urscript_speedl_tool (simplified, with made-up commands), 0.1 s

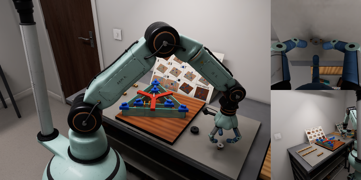R 346 695 700, 0 100 0, 93 0 38, 41, tips 0 -33 136, 23 13 133, -23 13 132. Base. Camera 756, -2 52 86, 100 5 0

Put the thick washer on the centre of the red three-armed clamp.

speedl(in_tool([0.000, 0.003, 0.024, 0.00, 0.00, 0.00]), a=5)
rq_move(184)
set_thumb([0.000, 0.000, 0.000])
set_index([0.000, 0.000, 0.000])
set_middle([0.000, 0.000, 0.000])
set_base([0.000, 0.000, 0.00])
